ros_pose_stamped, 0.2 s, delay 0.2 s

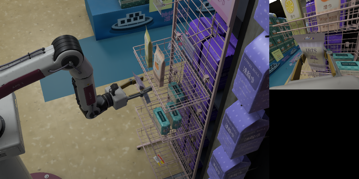R 705 63 164, 97 23 -9, 23 -97 4, 61. Camera 353 -882 1343, 20 61 -77, 94 -34 -3
pose: {position: {x: 0.7048, y: 0.0631, z: 0.1640}, orientation: {x: -0.732, y: -0.101, z: -0.670, w: 0.064}}
gripper: {position: 0.0611}

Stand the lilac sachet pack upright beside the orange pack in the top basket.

pose: {position: {x: 0.6670, y: 0.0220, z: 0.2192}, orientation: {x: -0.754, y: -0.087, z: -0.647, w: 0.072}}
gripper: {position: 0.0608}
